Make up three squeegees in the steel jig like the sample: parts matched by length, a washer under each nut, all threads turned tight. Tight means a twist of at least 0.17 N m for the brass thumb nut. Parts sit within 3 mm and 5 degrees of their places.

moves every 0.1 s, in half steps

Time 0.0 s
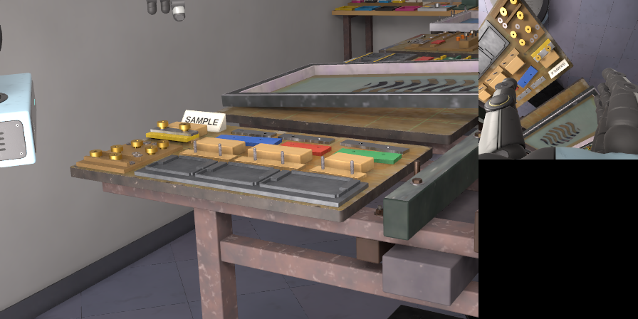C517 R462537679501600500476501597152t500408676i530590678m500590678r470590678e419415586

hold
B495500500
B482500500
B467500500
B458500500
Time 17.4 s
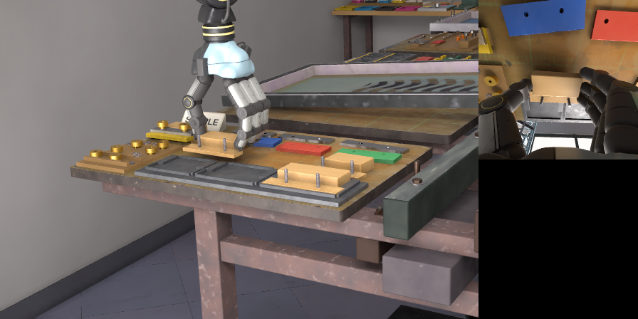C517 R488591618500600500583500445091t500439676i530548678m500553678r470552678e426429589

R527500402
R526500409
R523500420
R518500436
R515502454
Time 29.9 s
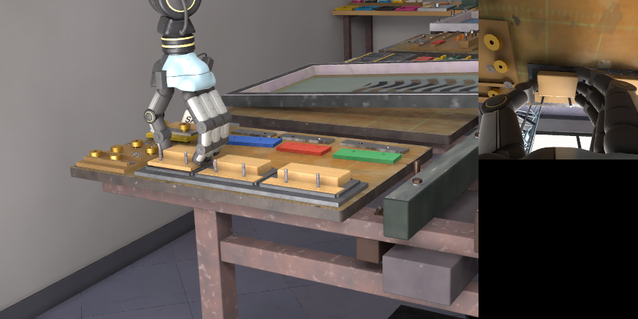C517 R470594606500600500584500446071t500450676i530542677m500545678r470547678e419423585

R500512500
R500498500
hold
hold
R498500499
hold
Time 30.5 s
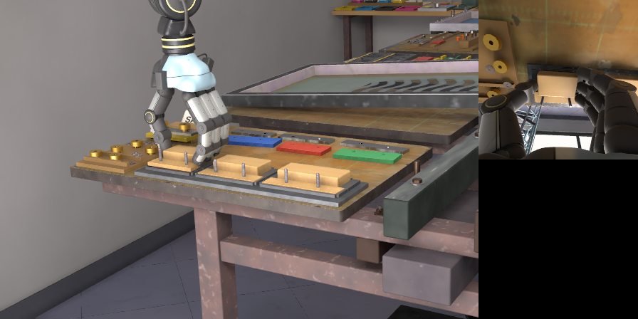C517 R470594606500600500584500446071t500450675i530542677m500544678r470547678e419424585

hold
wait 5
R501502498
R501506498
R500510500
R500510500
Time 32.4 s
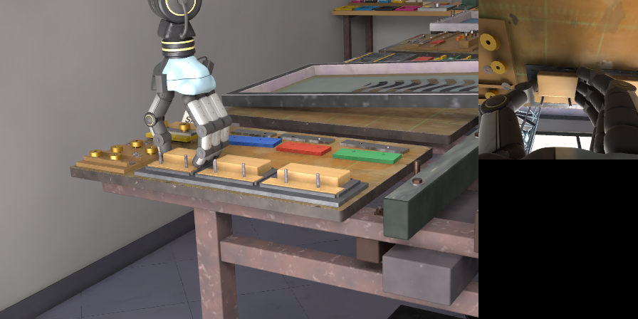C517 R470596606500600500584500446072t500449676i530542678m500545678r470547678e420424586

Ri500501500m500501500
Rt500499500
Ri500501500m500501500r500502500
Rt500499500i500502500m500502500r500503500
Rt500495500i500506500m500507500r500506500
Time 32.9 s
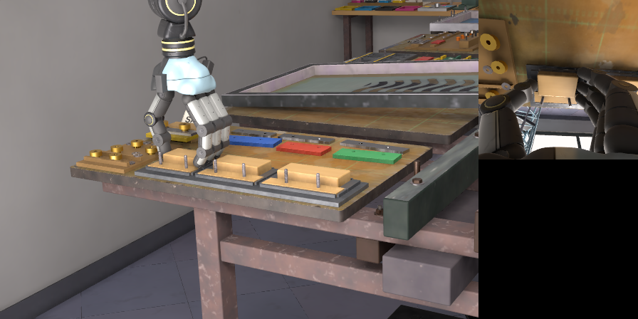C517 R470596606500600500584500446075t500448676i530544677m500546678r470549678e420424586

Rt500492500i500511500m500511500r500508500
Rt500495500m500511500r500506500
Rt500498500m500509499r500503500
Rt500501500i500502501m500501500r500500501
Rm500499500r500499500
Rm500497500
hold
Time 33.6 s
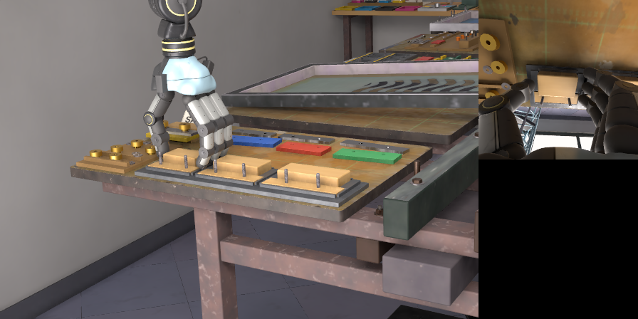C517 R470596606500600500584500446090t500443676i530554678m500556678r470555678e420424585

R500492500m500498500
R500482500
R500466500
R500450500
R500448500
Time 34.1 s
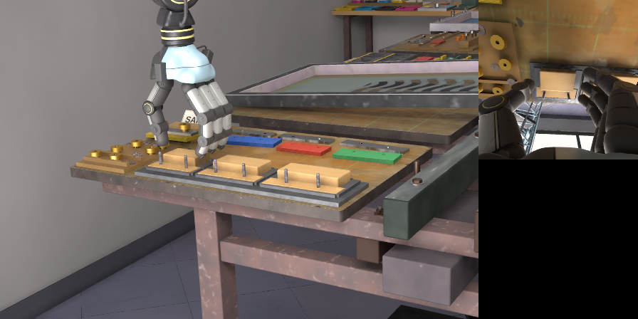C517 R470589606500600501584500446088t500443676i530554678m500554678r470554678e415421582

R498456499
R500472500
hold
hold
hold
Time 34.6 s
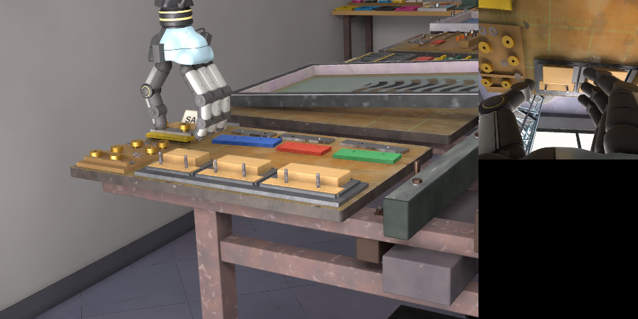C517 R470582606500600500584500446088t500443676i530554678m500554678r470554678e410418580

hold
Ri500501500m500501500r500501500
Rt500494502i500512500m500506502r500513501
Rt500485504i500532498m500518503r500535498
Rt500470501i500551490m500529501r500547493
Rt500473500i500547486m500527499r500548484
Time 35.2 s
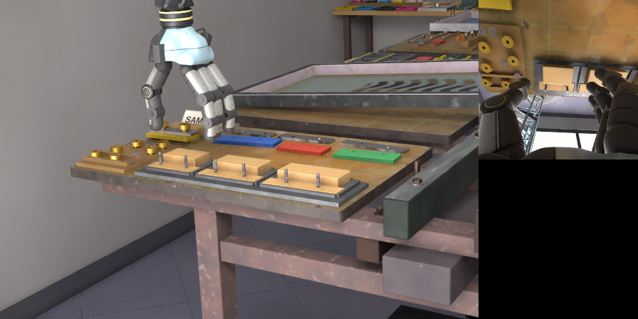C517 R470583606500600500584500446121t500428679i530585677m500572681r470586677e410418580

Rt500482498i500532485m500518497r500533484
Rt500492498i500517489m500508498r500520487
Rt500494498i500510493r500511491
Rr500507494
R503498499498500499500t500500499i500506495m500498500
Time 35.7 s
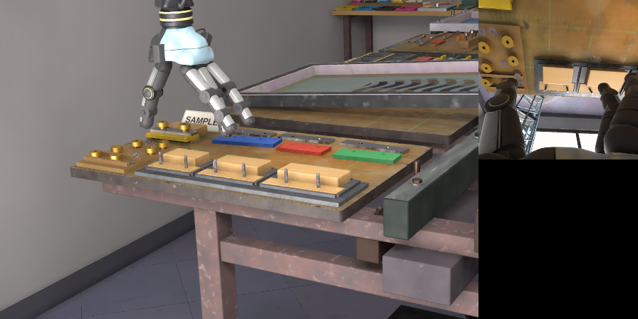C517 R470583606500600500584500446152t500408676i530621660m500590678r470623658e410418580

R512496503495496496500t500506500i500504497m500494500
R520494509495490491500t500509500m500491500
R527494512496486494500t500510500m500490500
R532498512499484497500t500509499m500490499
R534500511500480500500t500508499m500490499
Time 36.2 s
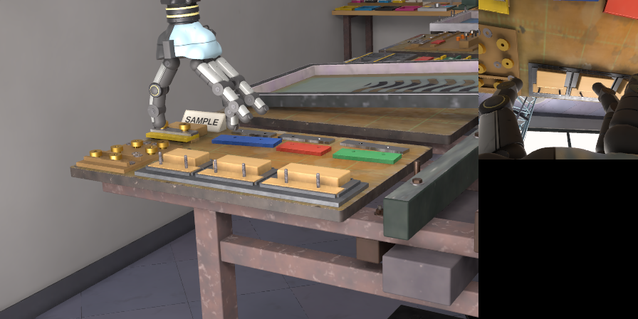C517 R476581608504600498589495454134t500420677i530625657m500577678r470625657e411419582

R534500511500478500500t500507499m500490500
R534500511501478498500t500506499m500490500
R534500511501478498500t500507500m500489500
R534500511500476500500t500507500m500489500
R533500511500474500500t500508500m500489500
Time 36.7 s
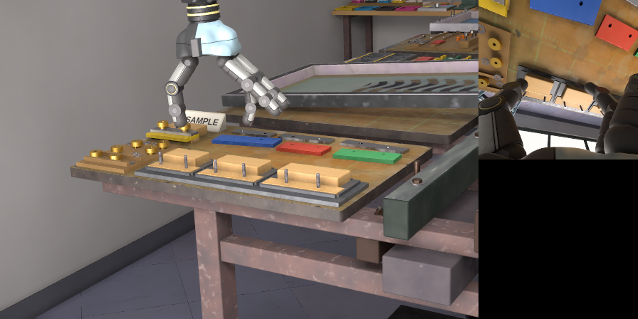C517 R485581611505600498596495474108t500430676i530625657m500561678r470625657e417422582

R534500511500472500500t500509500m500488500
R534500511501472498500t500509500m500488499
R534500511501472498500t500509500m500488494
R534500511500470500500t500509500m500489489
R534500513502470501500t500509500m500489485
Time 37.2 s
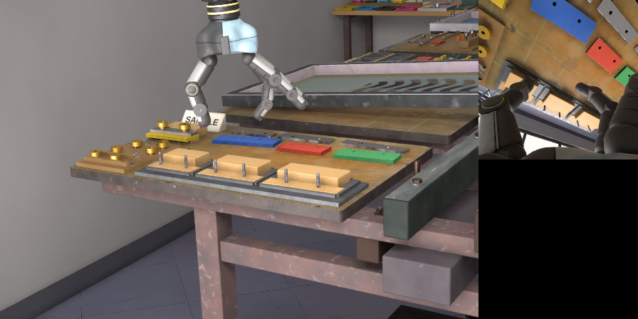C517 R494582614505600499600495501077t500441676i530625657m500541672r470625657e424425581

R536500512502470501500t500509500m500496493
R534502511500470500500t500509496m500496493
R534504511501470498500t500511491
R532506512501468498500t500511487
R533508511500468500500t500510487m500500499
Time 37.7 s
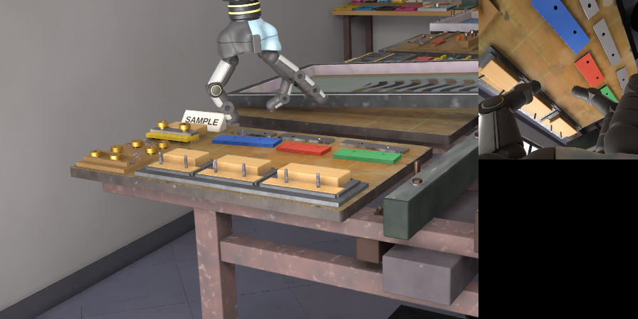C517 R503582617505600501596495526055t500455671i530625657m500534660r470625657e431428579

R534510511500470500500t500504493
R533512511503470499500t500502496
R529514509503472499500t500501497
R529516509500472500500t500500503i500499501m500497499r500499501
R528520511500472500500t500501503i500497503m500494498r500494505
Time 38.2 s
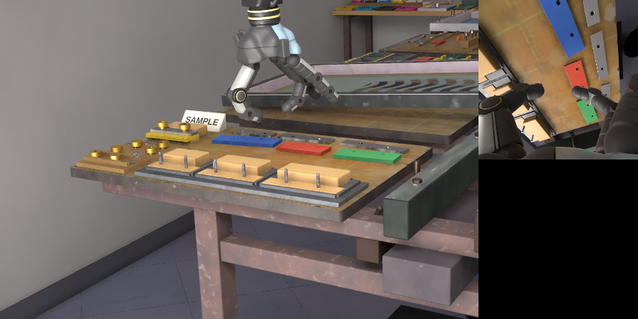C517 R512586620504600503584495555047t500463659i530625657m500534660r470625657e440434577

R528522511501474498500t500500499i500500499m500501500r500500501
R527522508501476498500i500501499
R526522510500476500500
R524526509500476500500
R525526507501478498500r500501499
